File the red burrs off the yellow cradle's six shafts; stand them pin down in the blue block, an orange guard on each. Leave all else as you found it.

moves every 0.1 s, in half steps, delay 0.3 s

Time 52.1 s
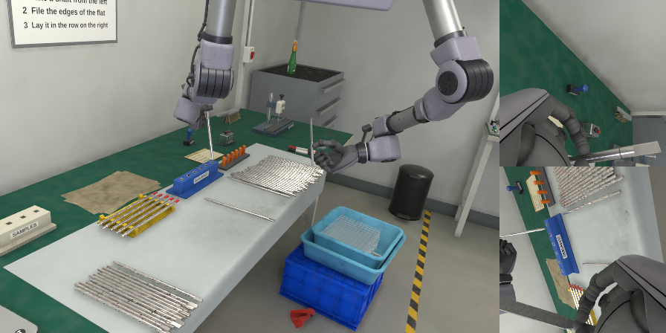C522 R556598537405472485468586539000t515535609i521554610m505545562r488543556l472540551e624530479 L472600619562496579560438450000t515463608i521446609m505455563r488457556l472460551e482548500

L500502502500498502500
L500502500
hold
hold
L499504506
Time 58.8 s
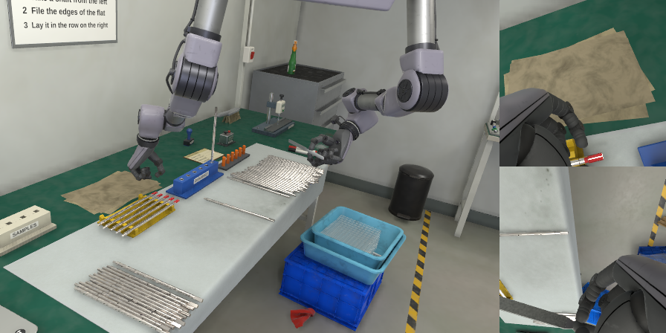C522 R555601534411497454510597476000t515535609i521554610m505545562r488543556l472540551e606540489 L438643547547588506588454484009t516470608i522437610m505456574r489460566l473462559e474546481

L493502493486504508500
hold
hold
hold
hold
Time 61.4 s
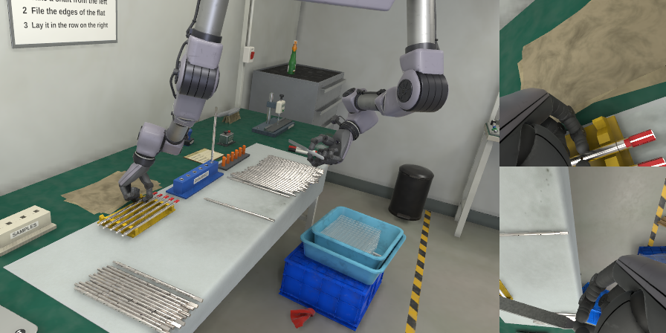C522 R555601534411498454510597476000t515535609i521554610m505545562r488543556l472540551e606540489 L433658535537591483591461488000t515465609i522445610m505456574r489460566l473462560e474547493

Lt502494498i500505498m500500497r500500497
L498498500m500500497r500500497l500500498
L498490500m500500497l500500498
L498480500t501494497m500500497r500500497l500500498
L500468502500502498500t501493497i499507496m500500497l500500498
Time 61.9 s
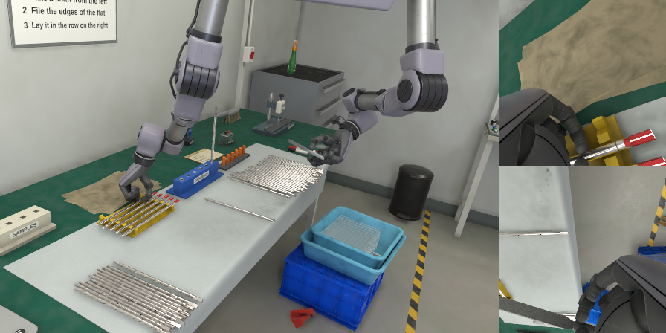C522 R555601534411498454510597476000t515535609i521554610m505545562r488543556l472540551e606540489 L433658535537591483591461488000t515463608i522446609m505456570r489460562l473462557e474547493

L506458501503502496500
L521438506510506488500m500500497r500499498l500499498
L539422511518510479500t502492497i499509495m500500497r500499498l500499498
L558418519521512473500t503490496i499511494
L573428525522514469500t503489495i499512492m500499498r500499499l500499498
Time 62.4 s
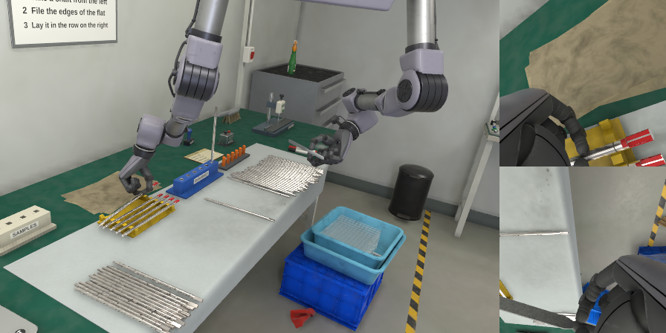C522 R555601535411497454510597476000t515535609i521554610m505545562r488543556l472540551e606540489 L433651535538591484590460486000t515462608i522445609m505456566r489460559l473462554e474547486

L582438529522514467500t504488494i499514491r500499499
L584444531522514469500t505486493i499515489l500499499
L586448532522512469500t506486492i499516488r500499499l500499499
L587452534522512467500
L587456536522512467500t506485492i499517488
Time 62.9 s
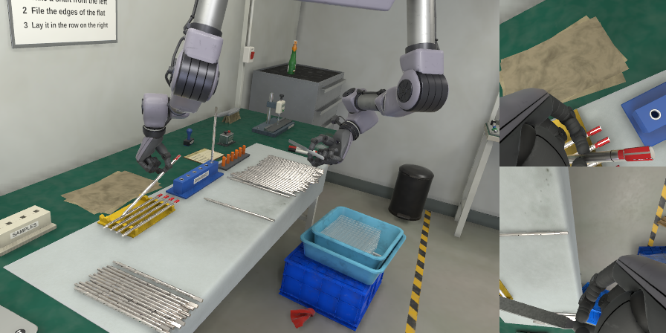C522 R555601534411497454510597476000t515535609i521554610m505545562r488543556l472540551e606540489 L451632541558582495576444467000t513461607i521446610m505455562r488458556l472461551e475543469

L587456538522512469500
L587458538522510469500
L585460538522510469500
L583462537524510468500
L583464537524510468500
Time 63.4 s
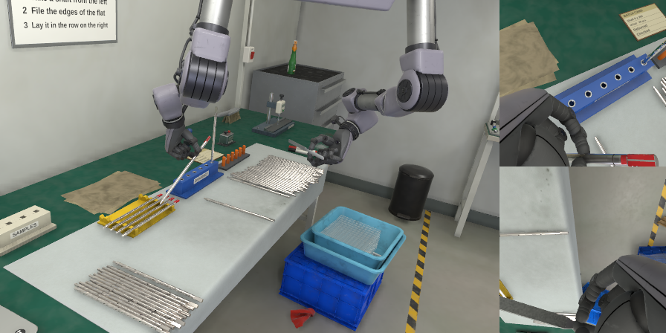C522 R555601534411497454510597476000t515535609i521554610m505545562r488543556l472540551e606540489 L474619550577564501555435448000t513461607i521446610m505455562r488457556l472460550e480542465

L581466537524510470500
L577470536523510472500
L577474536524510470500
L577478534526510470500
L577486532525508472500
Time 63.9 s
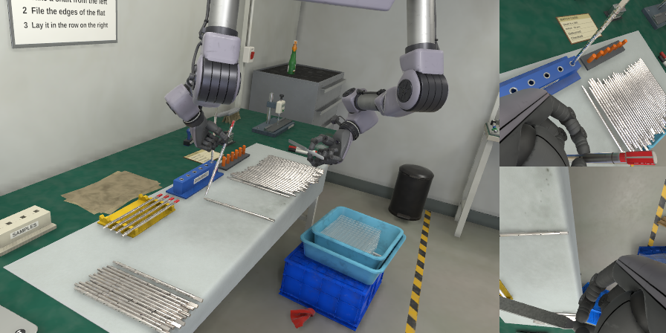C522 R555601534411498454510597476000t515535609i521554610m505545562r488543556l472540551e606540489 L498608560592538505530436429000t513461607i521446610m505455562r488457556l472460550e488544468

L578492530523508472500
L579500526523508472500
L579510522523508472500t508485493i499517487
L581520515523508472500
L576524508521506475500
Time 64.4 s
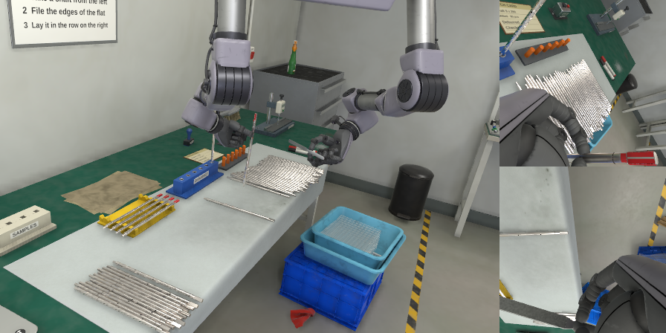C522 R555601534411498454510597476000t515535609i521554610m505545562r488543556l472540551e606540489 L517603567599515503510447416000t513461607i521446610m505455562r488457556l472460550e494545475

Rt503513492i499491495 L567526500518504479500
L556526496515502484500
L539524497510500490500
L523524498505500493500
L511520498
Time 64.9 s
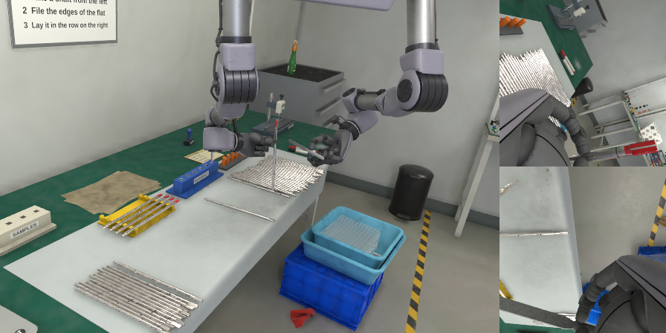C522 R555601534411498454510597476000t515535609i521554610m505545562r488543556l472540551e606540489 L536608569600493498495464407000t514461608i521446610m505455562r488457556l472460550e497547488

L502514500
hold
hold
L500500500
hold
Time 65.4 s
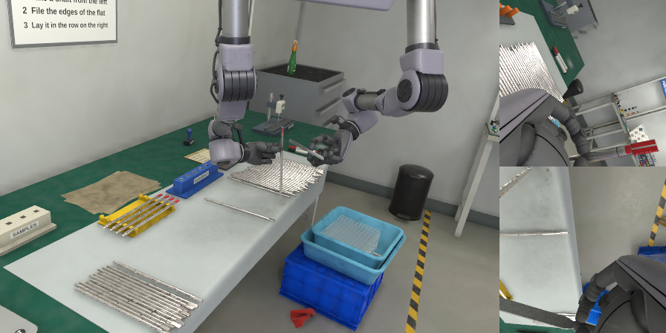C522 R555601534411498454510597476000t515536609i521554610m505545562r488543556l472540551e606540489 L540612569599489498494467406000t515461608i521446610m505455562r488457556l472460550e496548496

R498500502t504515491i499489493 L500502500
R489496514496502499500t504518489i499486491 L500508500i499518486
R476492530494502497500 L500514500
R460492554494500497500 L500518500
R449494568496500497500 L498518502
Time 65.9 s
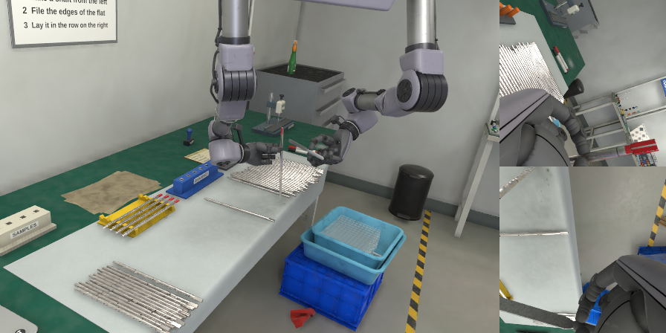C522 R555601535411497454510597476000t515536609i521554610m505545562r488543556l472540551e606540489 L540613569599489498494467406000t515461608i521446610m505455562r488457556l472460550e496548496

R451496568 L498518502
R461498556498500500500 L500512502
R475500538 L503510496
R486500522 L501508494500500502500
R495500507
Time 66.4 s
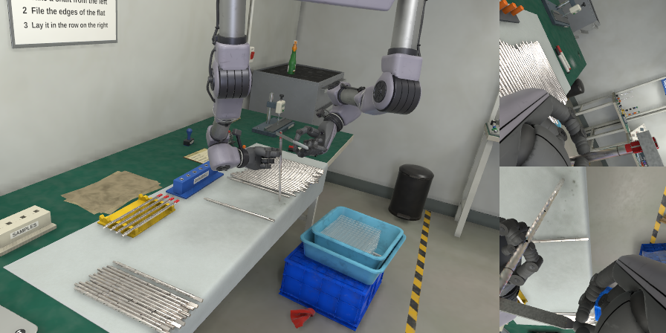C522 R544600549411497455511595472000t515536609i521554610m505545562r488543556l472540551e596545499 L540617569599488498494468406000t515462608i521446610m505455562r488457556l472460550e493548503

hold
R500500500
hold
hold
R496498509504502499500
R494496521509504497500
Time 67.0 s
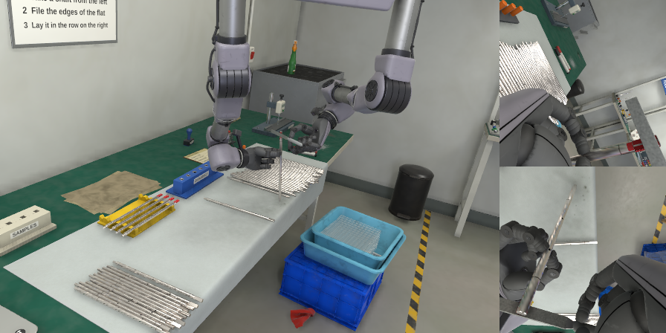C522 R541600553411497455511595472000t515536609i521554610m505545562r488543556l472540551e592546505 L540617569599489498494468405000t517462609i521446610m505455562r488457556l472460550e493548504

R497496530 L501506496
R506496523 Lt503484493i499518485
R521496496
R535498466
R544498447
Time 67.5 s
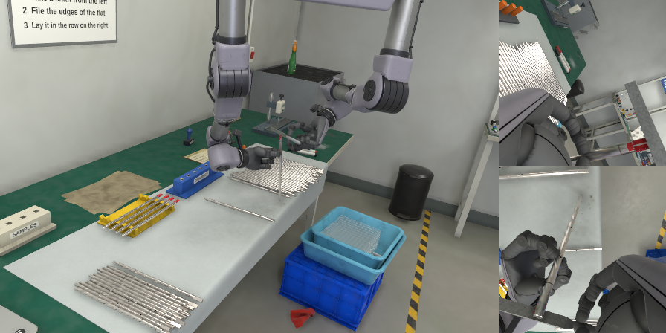C522 R541599558410500456512596475000t515536609i521554610m505545562r488543556l472540551e591547506 L540617569599489498494468405000t517462609i521446610m505455562r488457556l472460550e493548504

R539498454
R510498490
R479502529
R458502551
R464502544
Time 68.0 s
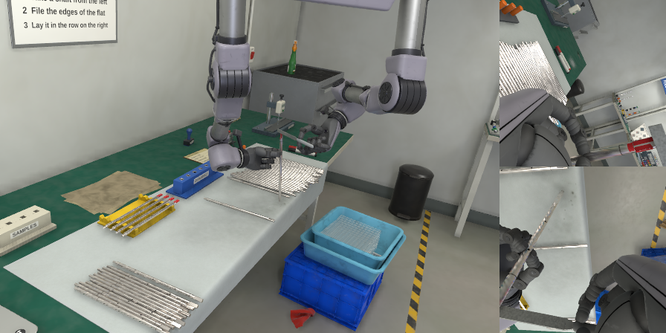C522 R549599550410500456512596475000t514536609i521554610m505545562r488543556l472540551e599545500 L540617569599489498494468405000t516462609i521446610m505455562r488457556l472460550e493548504

R494500509
R523498472
R544498449
R539498454
R510504492498500502500
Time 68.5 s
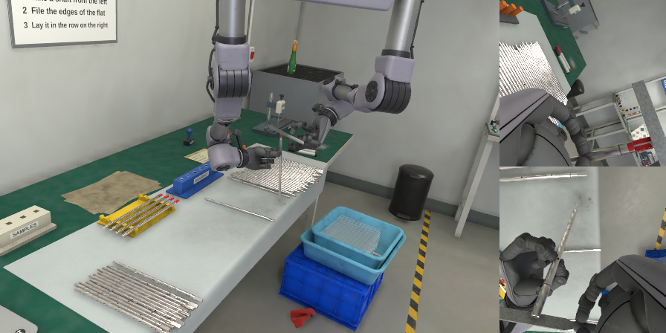C522 R543599557410500456512596475000t514536609i521554610m505545562r488543556l472540551e593547507 L540617570599489498494468405000t516462609i521446610m505455562r488457556l472460550e493548504

R479512527495500505500
R461516550497500508500
R466514545497500506500
R494508509t506518488i499485490
R525502472
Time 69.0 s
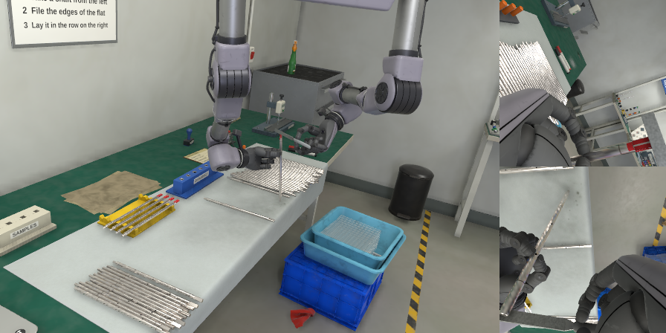C522 R545600554410497456510596473000t514536609i521554610m505545562r488543556l472540551e598546503 L540617570599489498494468405000t516462609i521446610m505455562r488457556l472460550e493548504

R544498449
R541496455
R510500492
R477502528 Lt503485493i499518484
R459502549
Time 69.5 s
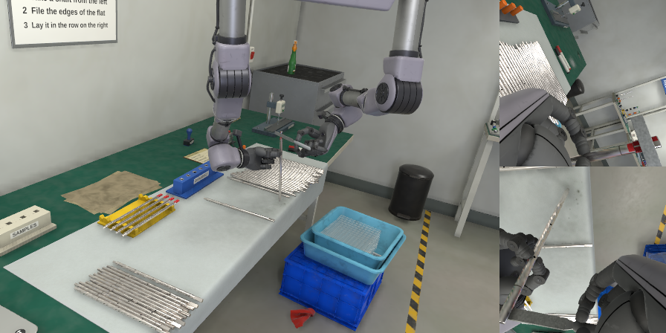C522 R548601551410495456508596472000t514536609i521554610m505545562r488543556l472540551e599546504 L540617569599489498494468405000t516462609i521446610m505455562r488457556l472460550e493548504

R464502544
R494500509
R523498474
R544498449
R539500450498502502500
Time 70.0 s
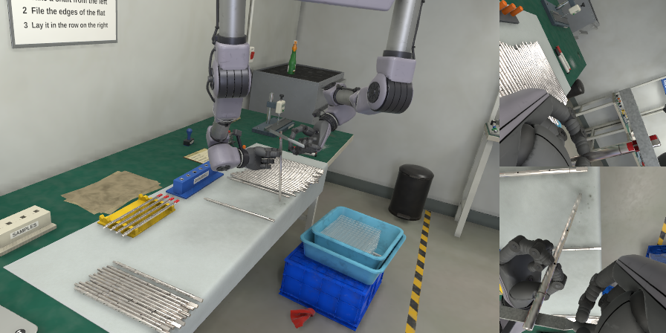C522 R542601558410495456508596472000t514536609i521554610m505545562r488543556l472540551e595547509 L540617570599489498494468405000t516462609i521446610m505455562r488457556l472460550e493548504

R509506463492506511500
R482512478486510520500
R484514489486514522500
R504512499491516517500
R501508518
